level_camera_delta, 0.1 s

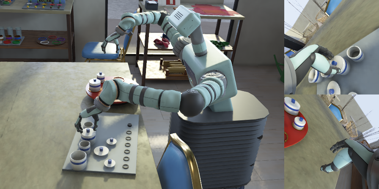R -140 614 1634, 0 100 0, -97 0 -24, 57, tips 13 4 105, 17 74 105, 3 74 105. L -166 692 965, 0 100 0, 97 0 23, 39, tips 12 -14 105, 18 -66 106, 4 -67 106. Base. Camera 765, 3 48 88, 100 -7 0

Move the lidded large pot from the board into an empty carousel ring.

R500500500500500500501t500499500i500500500m500500500 L500500500500500500528t500516500i500486500m500486500 B500500500
